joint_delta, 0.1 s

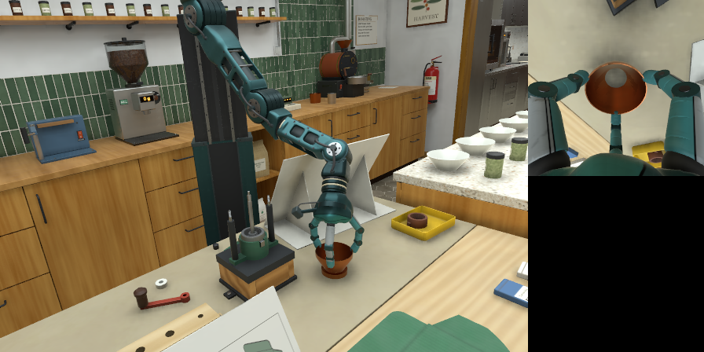R joints -41 34 38 -42 -61 -96, 493 268 862, 0 0 -100, -90 43 0, 88, tips 0 -53 152, 46 26 152, -45 26 152. Torso joints 834. Base. Camera 1247 50 1334, -95 7 -32, 10 99 -8

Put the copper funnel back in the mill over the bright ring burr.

R500482560514469469485t500511499i484492498m515492498 B500500500
